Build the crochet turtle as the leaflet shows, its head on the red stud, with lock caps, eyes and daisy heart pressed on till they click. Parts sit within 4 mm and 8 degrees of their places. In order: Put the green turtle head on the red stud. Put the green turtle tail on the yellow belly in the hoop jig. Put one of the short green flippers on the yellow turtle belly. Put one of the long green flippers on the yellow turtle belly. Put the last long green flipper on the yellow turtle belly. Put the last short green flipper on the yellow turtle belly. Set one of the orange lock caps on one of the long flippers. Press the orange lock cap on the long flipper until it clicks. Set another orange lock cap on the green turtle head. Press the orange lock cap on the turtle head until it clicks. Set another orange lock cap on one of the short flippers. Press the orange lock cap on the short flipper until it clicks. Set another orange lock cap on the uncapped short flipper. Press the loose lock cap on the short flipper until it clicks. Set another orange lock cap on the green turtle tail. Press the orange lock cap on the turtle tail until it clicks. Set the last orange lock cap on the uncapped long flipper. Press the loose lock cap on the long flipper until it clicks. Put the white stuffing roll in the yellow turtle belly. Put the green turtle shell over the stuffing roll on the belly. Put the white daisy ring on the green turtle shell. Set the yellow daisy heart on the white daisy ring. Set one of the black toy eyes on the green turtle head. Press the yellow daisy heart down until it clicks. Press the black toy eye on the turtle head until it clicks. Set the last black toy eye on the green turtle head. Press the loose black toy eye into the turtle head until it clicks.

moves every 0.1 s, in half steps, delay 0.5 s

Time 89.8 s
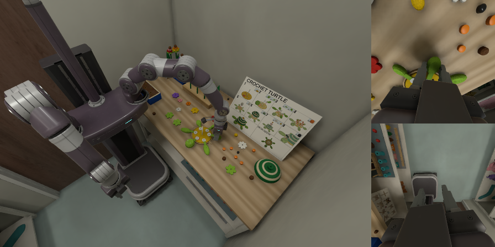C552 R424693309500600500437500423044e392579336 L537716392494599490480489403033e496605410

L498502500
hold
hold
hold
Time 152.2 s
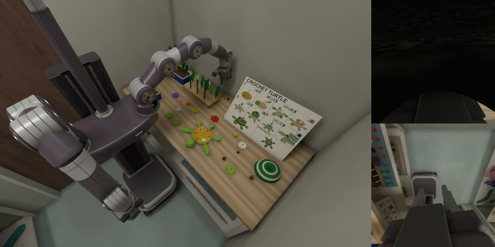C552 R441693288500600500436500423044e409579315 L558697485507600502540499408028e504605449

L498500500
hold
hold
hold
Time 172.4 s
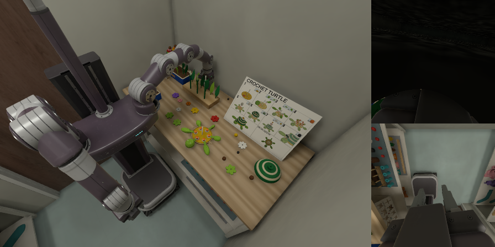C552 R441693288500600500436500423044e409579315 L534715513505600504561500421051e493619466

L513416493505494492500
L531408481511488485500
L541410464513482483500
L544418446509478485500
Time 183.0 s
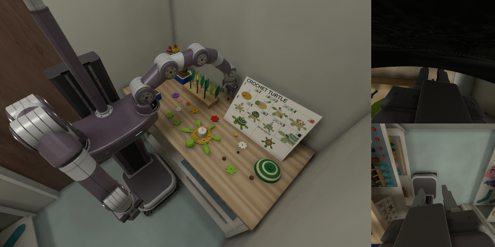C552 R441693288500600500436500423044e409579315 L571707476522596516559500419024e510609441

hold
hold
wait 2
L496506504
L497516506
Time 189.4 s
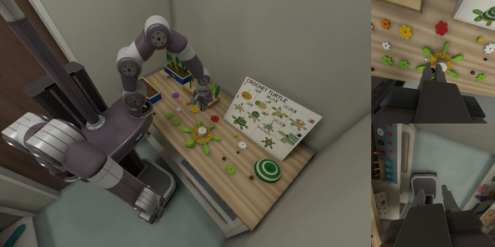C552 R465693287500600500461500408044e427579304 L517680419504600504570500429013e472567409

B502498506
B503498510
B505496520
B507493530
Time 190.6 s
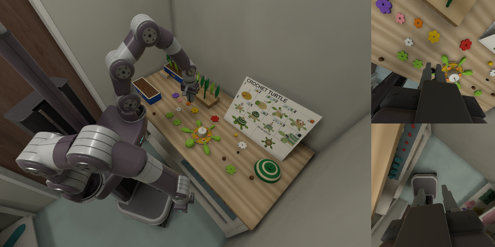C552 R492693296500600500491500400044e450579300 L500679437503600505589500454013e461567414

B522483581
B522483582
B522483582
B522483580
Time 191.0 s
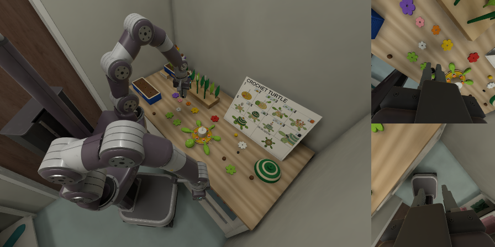C552 R507693308500600500511500401044e466579303 L488679448502600505596500472013e454567417

B522483579
B521484576
B519485572
B517486567
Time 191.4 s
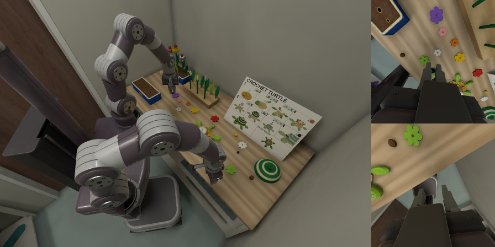C552 R523693325500600500534500406044e484579311 L470679457500600505600500496013e445567419

L498498498 B516487560
B514488553
B512490546
B510492538
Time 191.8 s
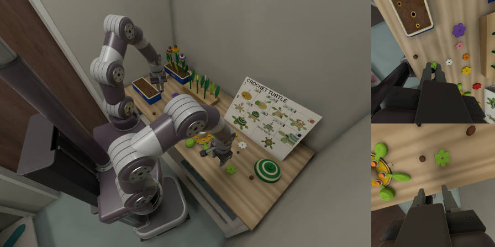C552 R534693346500600500555500417044e499579323 L451679461499600505598500520013e436567418

B508494529
B505495520
B503497511
hold
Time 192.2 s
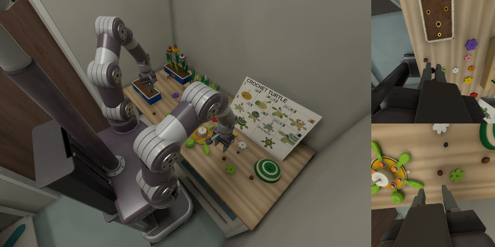C552 R539693365500600500571500430044e510579337 L435679461498600505592500539013e427566416

hold
hold
hold
hold
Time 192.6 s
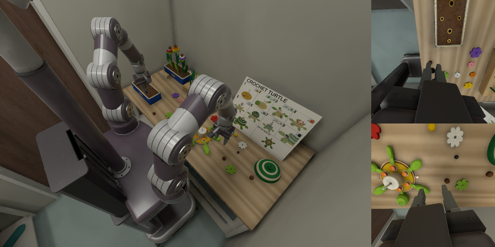C552 R540693373500600500577500436044e513579341 L428680460497600505589500546013e425566415

R513500491500502500500
R527500482500506500500
R544502472500512500500
R559504463500516500500
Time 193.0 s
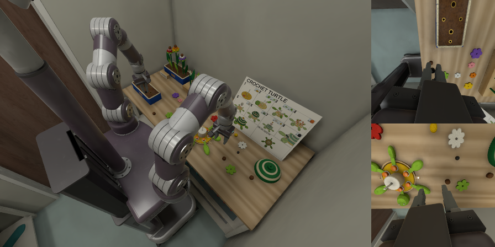C552 R540693373500600500577500436044e513579341 L428679460497600505589500547013e425566415

R576504454500524500500
R592506446500532498500
R598508442500536498500
R598506442500538498500
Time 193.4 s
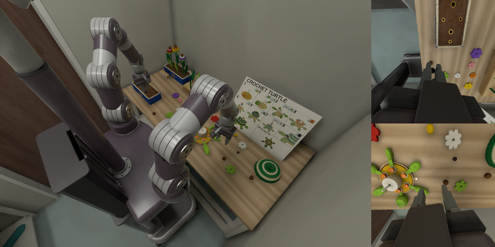C552 R543693372500600500575500434044e515580340 L428680460498600505589500546013e425567415

R598506442500538498500
R598506442500538498500
R594506444500534498500
R586506449498530498500
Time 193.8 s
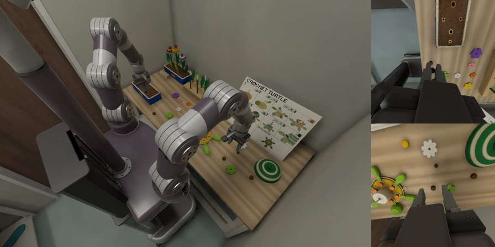C552 R559694363500600500563500422044e524583336 L428679460498600505589500546013e425567415

R571504458498524498500
R557502465500518498500
R542502474500512498500
R529500482500506498500
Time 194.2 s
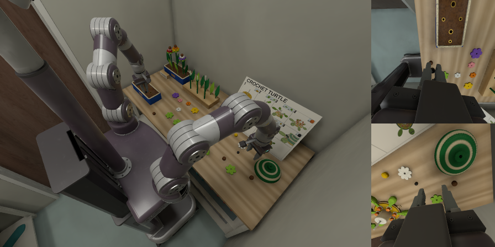C552 R580696351499600501539501408044e536589330 L428679460498600505589500546013e425566415

R517500491500504498500
R508500495
hold
R500496498500500500500
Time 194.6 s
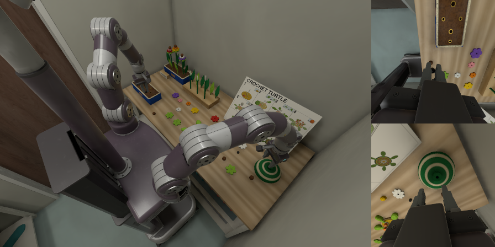C552 R597698342499600500520500402044e546597325 L428679460497600505589500546013e425566415

hold
hold
hold
hold
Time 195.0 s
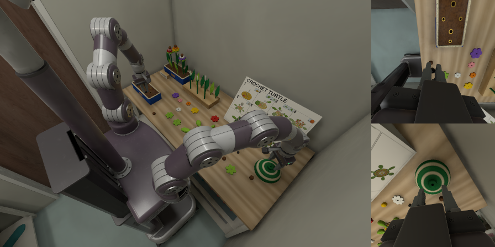C552 R601698340500600500517500402044e547599324 L428679460497600505589500547013e425566415

hold
R498498500
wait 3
R498510500
R496524500
R496534502
R498538502
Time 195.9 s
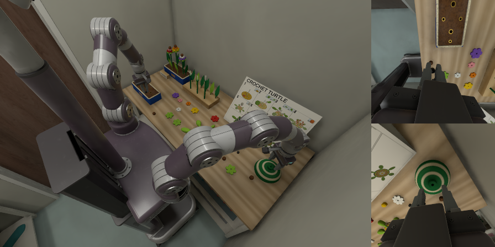C552 R601698340500600500517500402044e547599324 L428679460497600505589500546013e425566415

R498532500
R498524498
R498514498
R498508498
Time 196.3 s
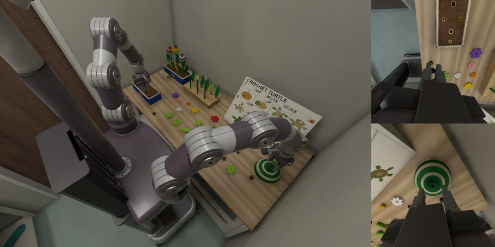C552 R600703340500600500517500402044e548602325 L428679460497600505589500546013e425566415

hold
hold
R500498500500500500460
R500500500500500500460
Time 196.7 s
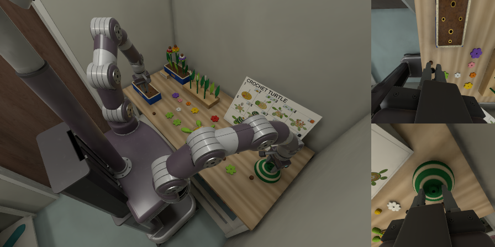C552 R600709341500600500517500402044e550605325 L428679460497600505589500546013e425566415

R498500498500500500473
hold
hold
hold
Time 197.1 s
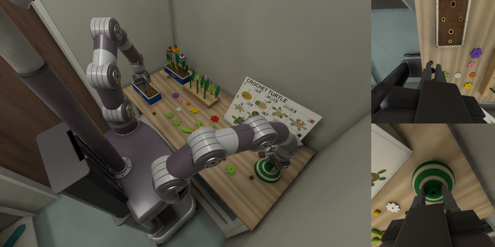C552 R600709341500600500517500402042e550606325 L428679460497600505589500547013e425566415

R496486500
R490472503
R475462516500496500500
R454462530500490500500
R436460547500482500500
R420460557500474500500
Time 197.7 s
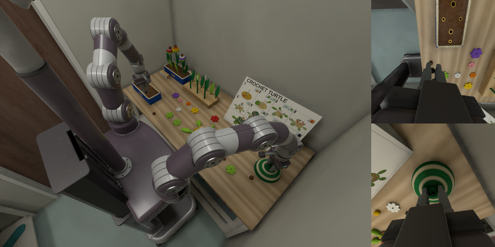C552 R600709341500600500517500402026e549605325 L428679460497600505589500547013e425566415

R413462561500466502500
R411466564500462502500
R411468564500460502500
R411468562500460502500
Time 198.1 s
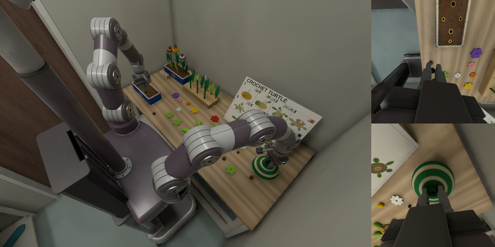C552 R593702345500600500522500403026e543596328 L428679460497600505589500547013e425566415

R411470562502460502500
R411472564502460502500
R415474559500464502500
R422476555500470502500
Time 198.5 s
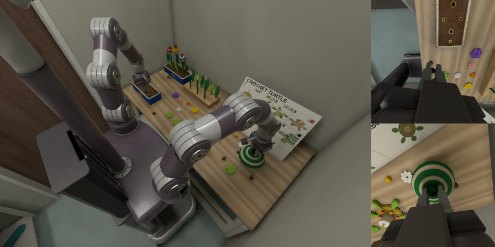C552 R577695357501600500543499410026e534588333 L428679460497600505589500547013e425566415

R434478548500476502500
R447482536502482502500
R460488525502488502500
R473492518500492500500
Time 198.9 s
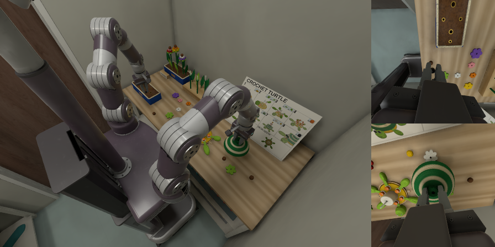C552 R558689370501600500567500426026e521580339 L428679460497600505589500547013e425566415

R485494511
R492496505500498500500
R496498500502498502500
hold
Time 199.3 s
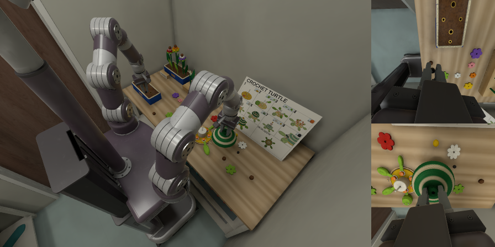C552 R544684380500600500580500439026e513577342 L428679460497600505589500546013e425566415

hold
hold
hold
hold
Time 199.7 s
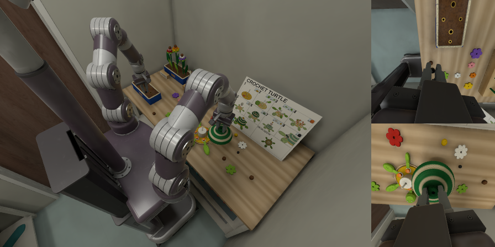C552 R540683383500600499582499443026e511577343 L428680460497600505589500546013e425567415

hold
hold
R500498496
hold
R500498496
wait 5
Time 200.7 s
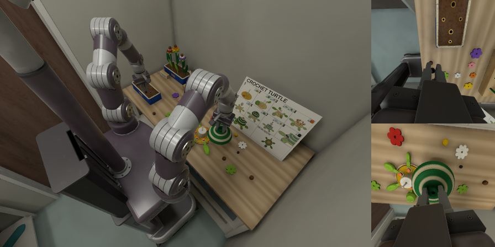C552 R540683383500600500582500443026e511576343 L428679460497600505589500546013e425566415

R481498510
R460498525
R441498539
R430498546
R432498546
R441500539
R456506528
R469514517
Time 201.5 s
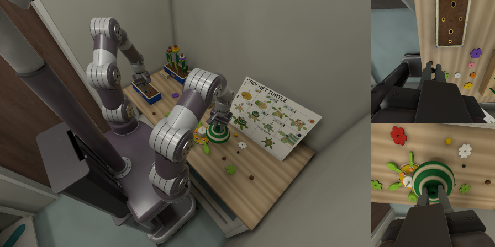C552 R536683386500600500582500443026e508576345 L428679460497600505589500547013e425566415

R483528509
R492538505
R498538500
R500530498
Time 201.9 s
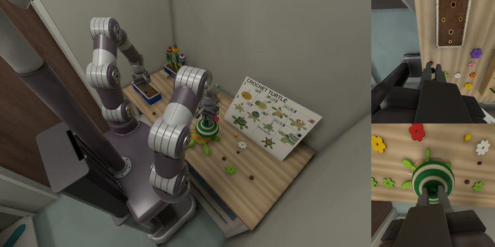C552 R521684397500600500582500443026e501578351 L428680460497600505589500546013e425567415

R500520496
R500512496
R500508498
R500506498
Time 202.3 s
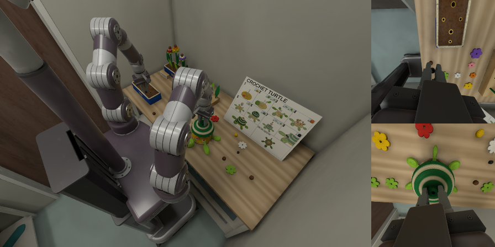C552 R517689399500600500582500443026e501581354 L428679460497600505589500546013e425566415

R500504498
R500504498
hold
hold
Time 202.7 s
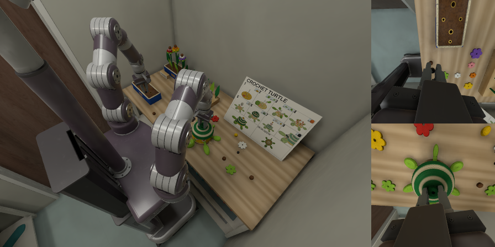C552 R517695399500600500582500443026e501584356 L428679460497600505589500546013e425566415

hold
hold
hold
R500508496
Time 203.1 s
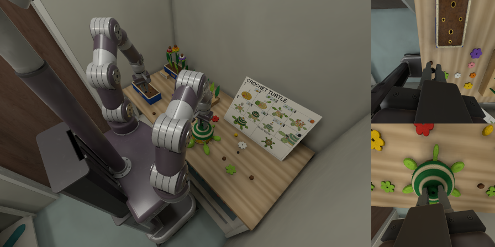C552 R517696399500600500582500443026e502585357 L428679460497600505589500546013e425566415

R500518496
R500524498
R500524498
R500518498
R500514496
hold
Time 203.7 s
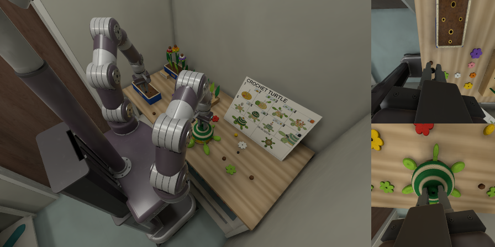C552 R517698399500600500582500443026e502586357 L428679460497600505589500546013e425566415

R500502498500500500511
R500500498
hold
hold
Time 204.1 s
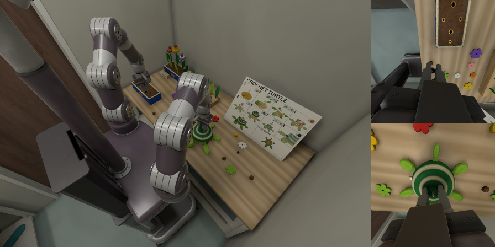C552 R517703399500600500582500443026e503589359 L428679460497600505589500546013e425566415

hold
hold
R500486498
R502470496500502500500
